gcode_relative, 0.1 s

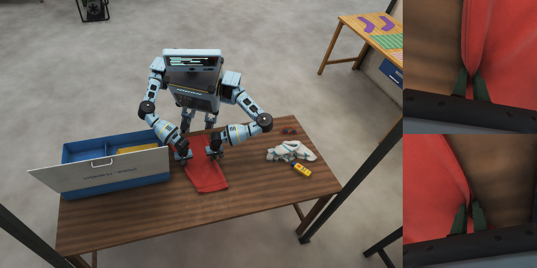R 503 75 16, -2 5 -100, 51 -86 -5, 12. L 405 242 16, 3 -4 -100, 52 -85 5, 13. Base. Camera 1459 440 1488, -64 -17 -75, -29 96 3

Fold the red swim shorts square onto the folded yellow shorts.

T1 G91 G1 X-1.0 Y0.2 Z0.1 A0.0 B0.0 C0.0 S8.0
T2 G91 G1 X0.0 Y0.0 Z0.0 A0.0 B0.0 C0.0 S7.6
